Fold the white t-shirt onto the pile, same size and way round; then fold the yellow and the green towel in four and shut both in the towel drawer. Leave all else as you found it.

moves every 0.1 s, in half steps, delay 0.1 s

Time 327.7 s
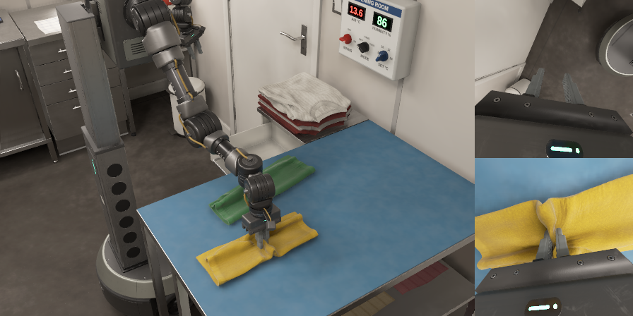C535 R504782533503600493414499449009e459716599 L440748816523597512436524427038e385648844

R497482501e489508507
R497478501
R500478500498500499500
R500476500496500499500
R499476502497500497500
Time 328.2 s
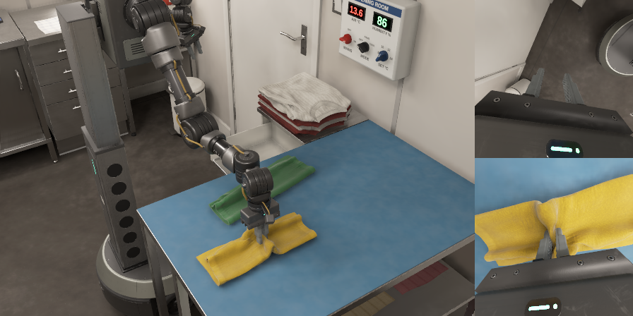C535 R504777533505599491415499448009e456718601 L440748816523597512436524427038e385648844

R499474502
R499474502498500499500
R500474500495500496500
R500472500494498494500
R500470500494498494500
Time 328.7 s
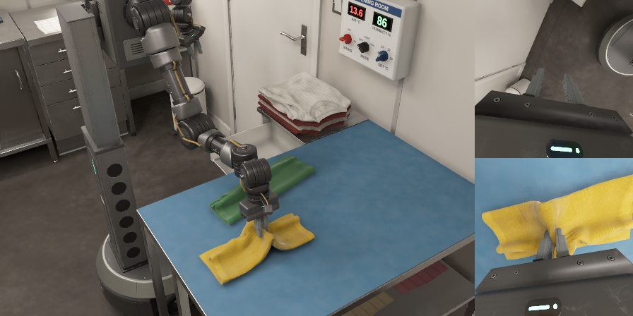C535 R504770534508599487415500448009e453719602 L440748816523597512436524427038e385648844

R500468500492498493500
R499470502492500493500
R501468503494500494500
R501466503494498494500
R501466503492498493500
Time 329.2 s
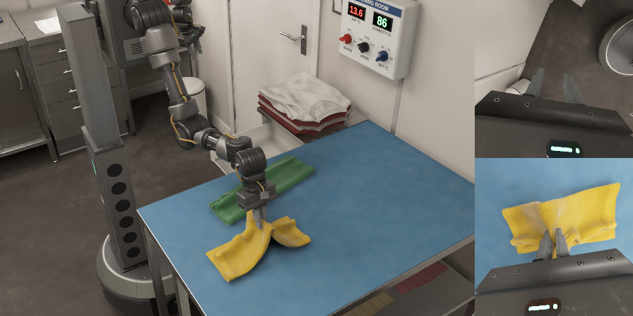C535 R504761534514597480415501447009e450721604 L440748816523597512436524427038e385648844

R501466503492498491500
R501462504494498492500
R501460504494500494500
R501462504494500494500
R501462504492498493500
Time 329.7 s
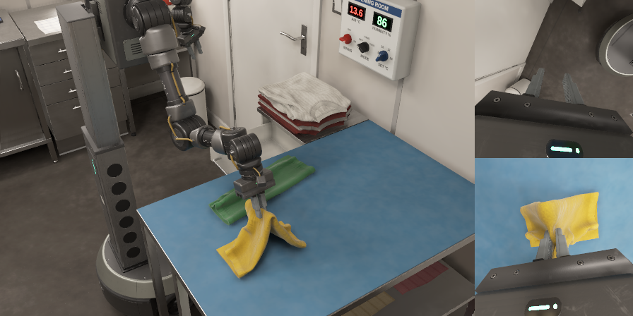C535 R504751535520595474416503446009e447723606 L440748816523597512436524427038e385648844

R501460504492498493500
R501458504494498494500
R501456504494498492500
R500456506492498491500
R500456506492500493500
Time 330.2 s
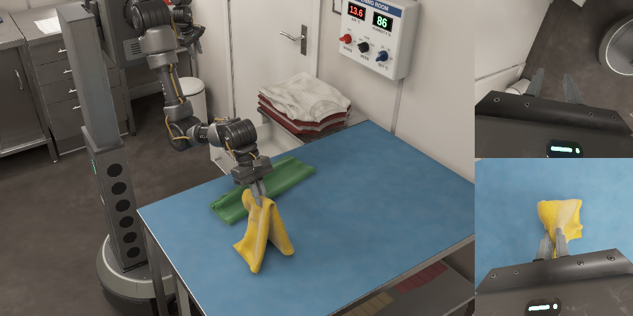C535 R504740536526591468417505444009e444724606 L440748816523597512436524427038e385648844

R500454506494500494500
R501458504494498494500
R501474503
hold
hold
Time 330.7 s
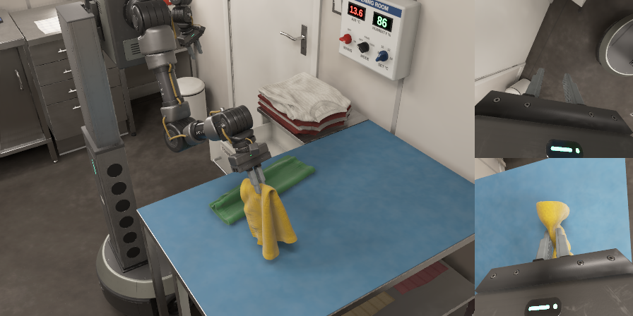C535 R504732537530588464417505444009e442723604 L440748816523597512436524427038e385648844

hold
R500500500501500498500
hold
hold
hold
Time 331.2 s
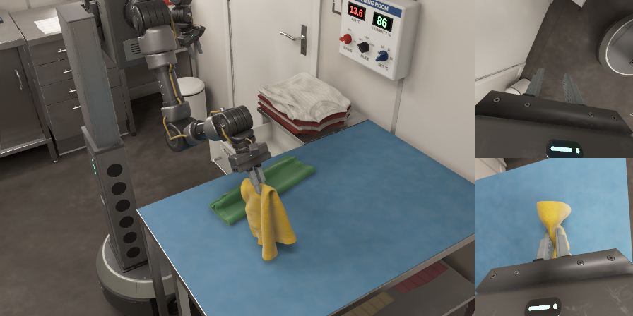C535 R505732537530588464417505444009e443723605 L440748816523597512436524427038e385648844

hold
hold
hold
hold
hold
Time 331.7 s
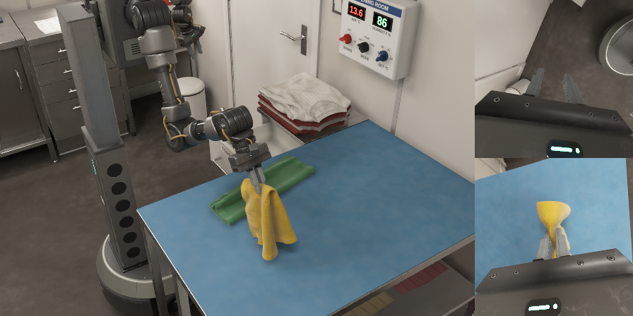C535 R505732537530588464417505444009e443723605 L440748816523597512436524427038e385648844

hold
hold
hold
hold
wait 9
Re495498494
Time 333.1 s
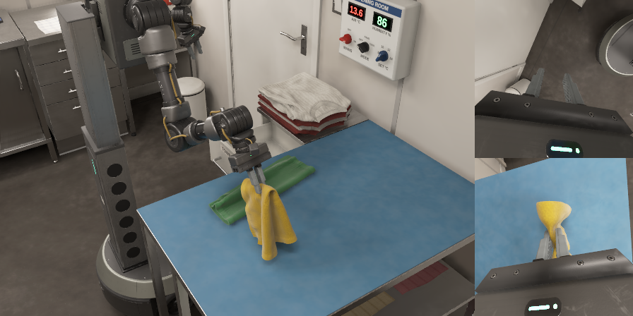C535 R505732537530588464417505444009e443723604 L440748816523597512436524427038e385648844

hold
Re490496486
R511494512499494497500
R525488527497488497500
R534486538495484496500
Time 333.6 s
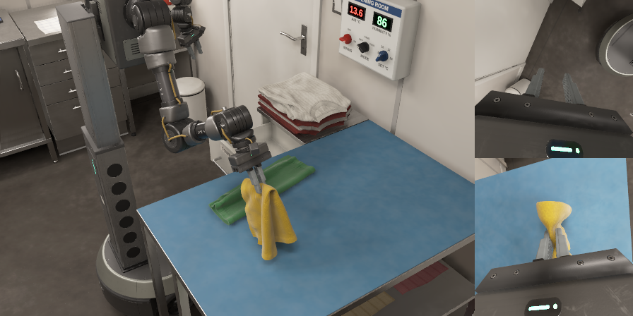C535 R506732539532588464419506442009e442723603 L440748816523597512436524427038e385648844

R535486542495484496500
R534486544497484495500
R534486546497482495500
R534486546495482494500
R532488550495484496500
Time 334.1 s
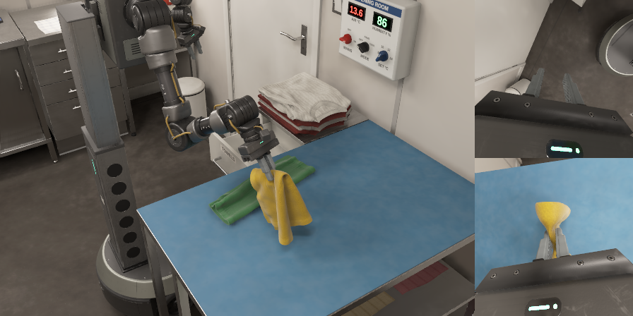C535 R515728550540585466428506431009e444724608 L440748816523597512436524427038e385648844

R532492552495484496500
R530494551495482494500
R533494556497480495500
R533496561498478499500
R534496565498478499500
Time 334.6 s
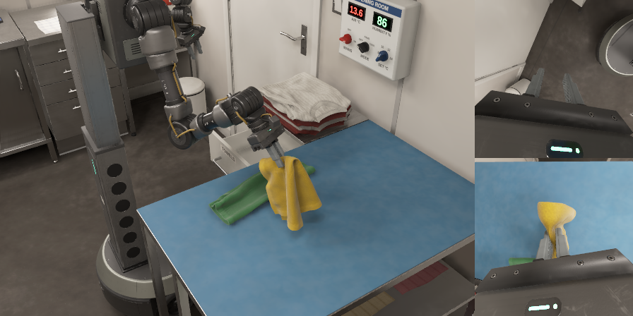C535 R524726564548582469440505420009e445726614 L440748816523597512436524427038e385648844

R535496570498478499500
R533496573498478499500
R532496577498478499500
R533498582499478497500
R532498586498478499500
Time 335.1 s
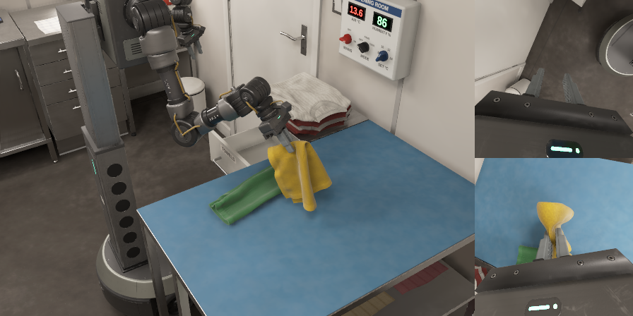C535 R532726581552582476454503411009e447726618 L440748816523597512436524427038e385648844

R526496584498478499500
R523496581498476499500
R520498582499476497500
R516498583498478499500
R508498580496478499500
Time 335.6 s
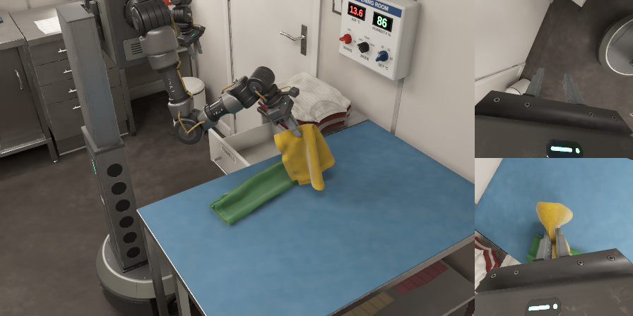C535 R539725605557581486475502403009e448727624 L440748816523597512436524427038e385648844

R503498576498478499500e494504513
R495500574498478499500e494504519
R491500575500478500500e493504521
R486502577499478502500e491506522
R483502581499478502500e490504520
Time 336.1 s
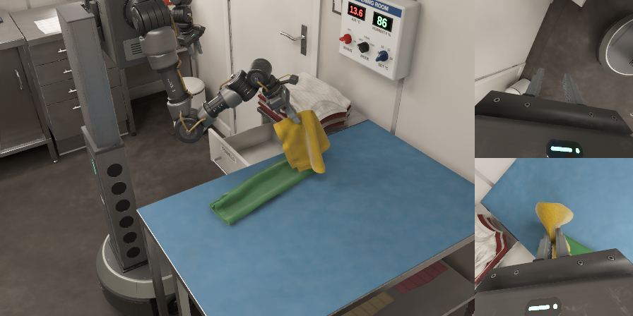C535 R539725626559581496493500400009e445728627 L440748816523597512436524427038e385648844

R478502581499478502500e488504519
R478502583499478502500e488504517
R475504585499478502500e488504517
R475504586499478502500e490504518
R473504584499478502500e490504520
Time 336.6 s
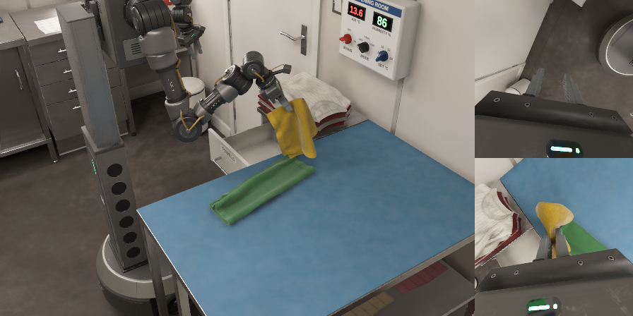C535 R533726647557582506512498401009e443729629 L440748816523597512436524427038e385648844

R472506581499478502500e491502520
R471506577499478502500e491502522
R471506573497478501500e490504524
R473506567499478502500e489504528
R474508563499478502500e489502528
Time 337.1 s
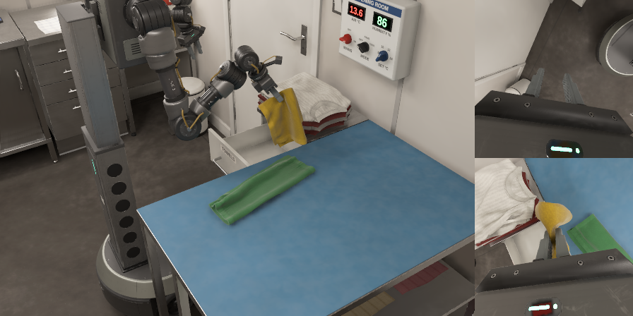C535 R526728668554583514530497405009e440730634 L440748816523597512436524427038e385648844

R474510555498482506500
R474512548498488508500
R475516547499494510500
R475518545499494510500
R476522543499494510500
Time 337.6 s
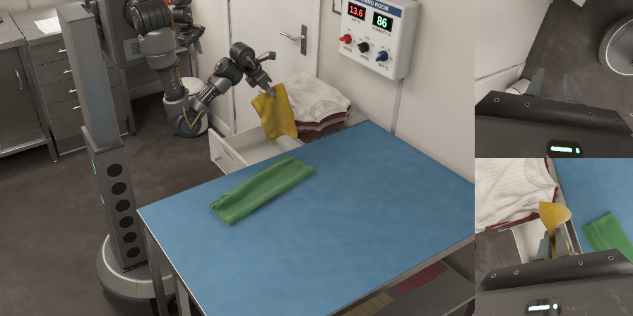C535 R519731682547586519541498409009e441730637 L440748816523597512436524427038e385648844

R476526543499494510500
R476530543499494510500
R477532541499494510500
R478534537496494511500
R478536535496494511500
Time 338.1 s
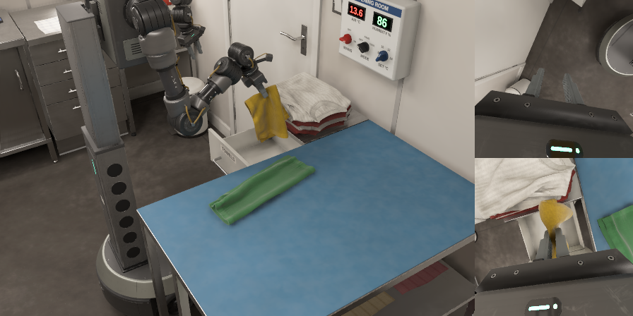C535 R513738692539590519545500410009e441730640 L440748816523597512436524427038e385648844

R479538533499494510500
R480540531499494510500
R480542529499494510500
R483544528499494510500
R484546524499494510500
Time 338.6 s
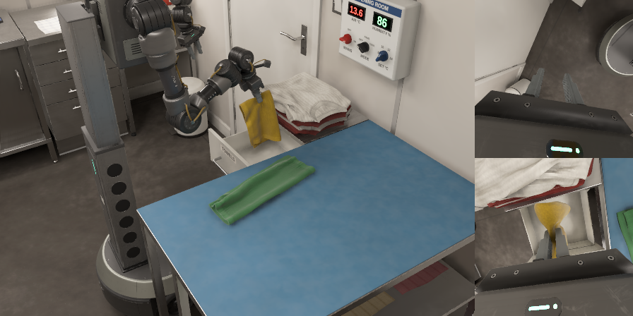C535 R508750701528594518549503413009e438730645 L440748816523597512436524427038e385648844

R485544520499496510500
R489530513500496506500
hold
hold
R500498500500500500500
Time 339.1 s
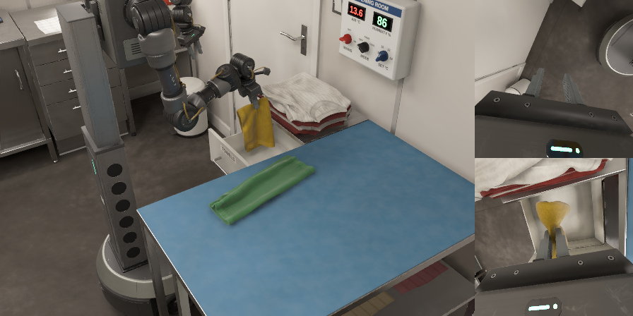C535 R505758705522596518551505414009e436730648 L440748816523597512436524427038e385648844

hold
hold
hold
hold
hold
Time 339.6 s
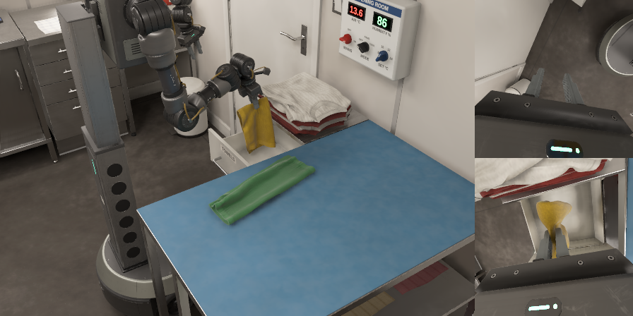C535 R505758705522596518551505414009e437730647 L440748816523597512436524427038e385648844

hold
hold
hold
hold
hold
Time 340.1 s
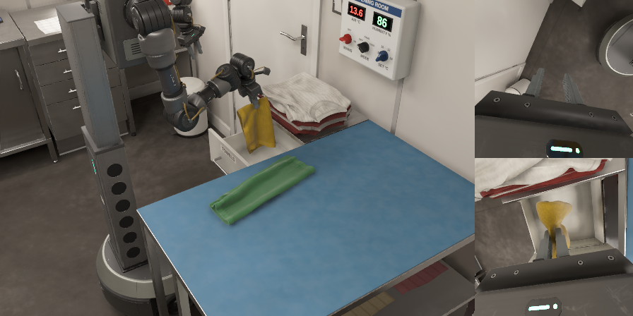C535 R505758705522596518551505414009e437730647 L440748816523597512436524427038e385648844

hold
hold
hold
hold
hold
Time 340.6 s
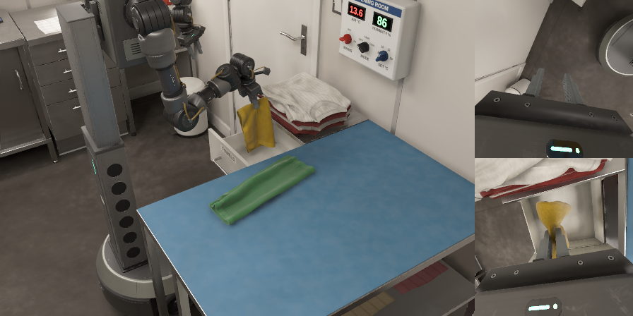C535 R505757705522596518551505414009e437730647 L440748816523597512436524427038e385648844

hold
hold
hold
hold
hold
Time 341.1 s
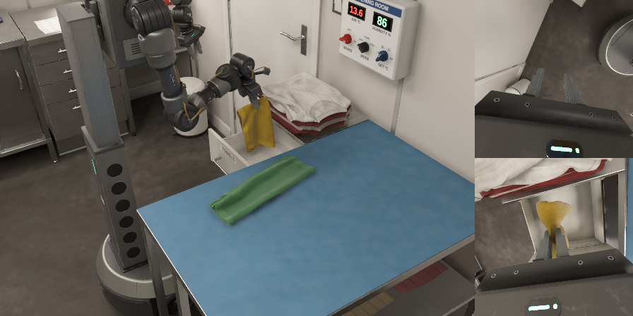C535 R505757705522596518551505414009e437730647 L440748816523597512436524427038e385648844

R489508513499498504500
R481518526496498507500
R477522533496500507500
R480522531496500507500
R480520529496498507500
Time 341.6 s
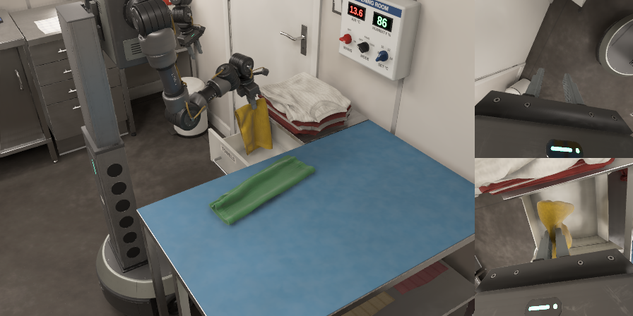C535 R502761709519597516551504414009e438730649 L440748816523597512436524427038e385648844

R481520527496498507500
R482520524498498508500
R483520522498498508500
R485520522496500507500
R485520520496500507500
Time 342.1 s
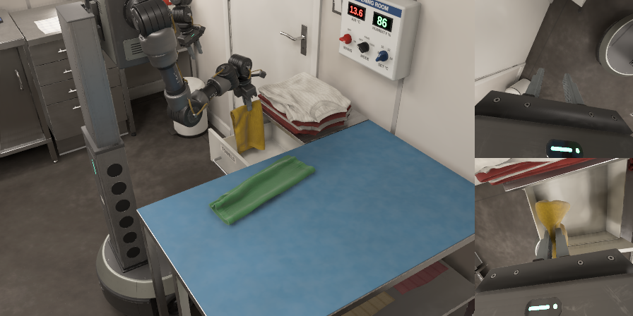C535 R497767717512599512551504414009e440728654 L440748816523597512436524427038e385648844

R489520515496498507500
R488522513496498507500
R490520512496500505500
R492520512498500506500
R494520513498498506500
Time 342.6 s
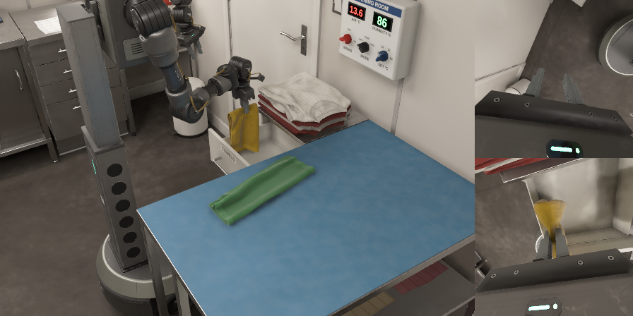C535 R494773721506600507550503414009e441728658 L440748816523597512436524427038e385648844

R494520511
R496520507497500503500
R495520503499500504500
R501520498501498504500
R504522493503498505500
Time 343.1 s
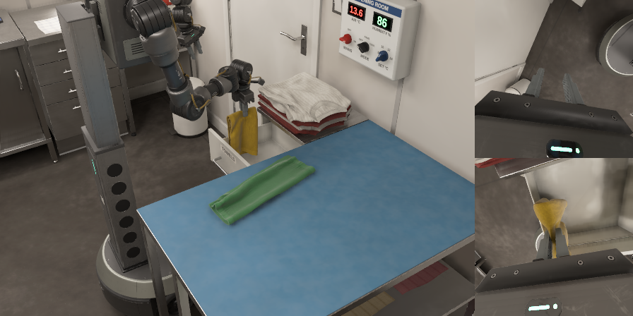C535 R493778723502600506551504414009e441727661 L440748816523597512436524427038e385648844

R509522484503500505500
R511524478503500505500
R512524475503500505500
R512524475503498505500
R514522477503498505500
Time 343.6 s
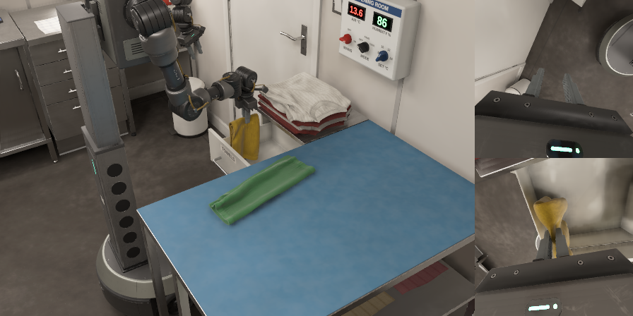C535 R495784718497600508550508414009e440727661 L440748816523597512436524427038e385648844

R513522479503500503500
R514522477503500503500
R514524475505500504500
R514524475505500504500
R514526475503500503500
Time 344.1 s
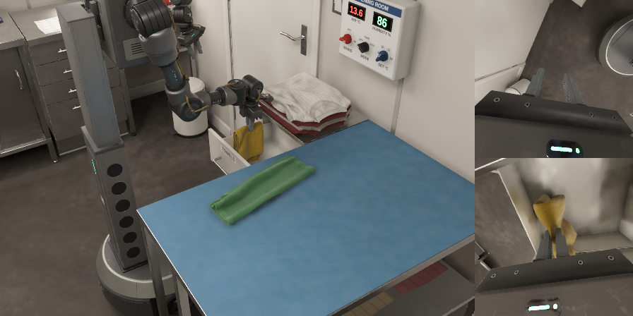C535 R499791712494599511550513414009e439727661 L440748816523597512436524427038e385648844

R514524475503500503500
R514524475505500504500
R514524475505500504500
R515524473503500503500
R515526473
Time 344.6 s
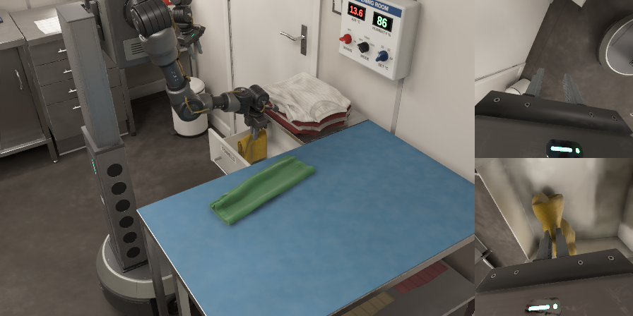C535 R503797706491599514550516415009e441727661 L440748816523597512436524427038e385648844

R515528471502500501500
R517528472
R517528472
R515528471
R516530469
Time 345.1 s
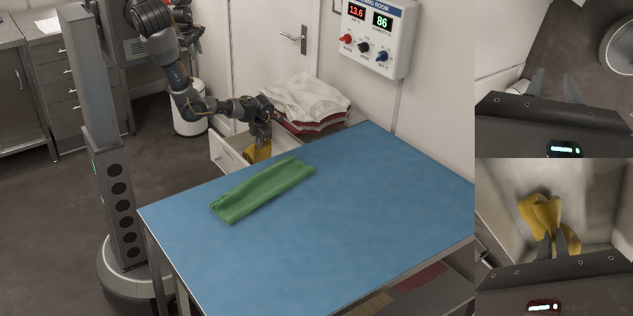C535 R507805698491598515550517415009e446726659 L440748816523597512436524427038e385648844

R515530471
R514528475
R514526477
R514524477
R510520480500500500500
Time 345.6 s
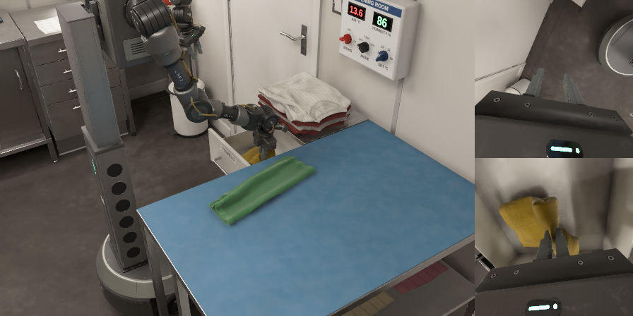C535 R511813691491598515550517415009e452725656 L440748816523597512436524427038e385648844

R510520482498500499500
R510520482
R509518484499500497500
R509516486497500497500
R506514487
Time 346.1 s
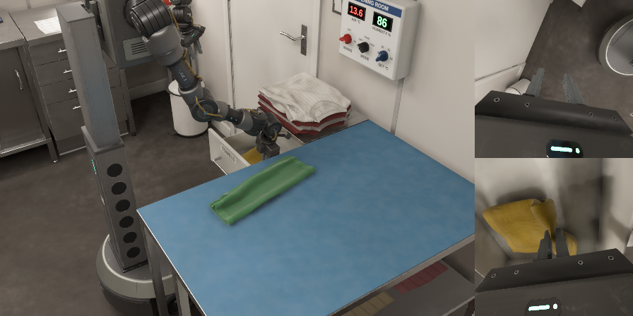C535 R514818686492599513550515415009e456724654 L440748816523597512436524427038e385648844

hold
hold
R500500500
hold
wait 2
R504500493496500499510
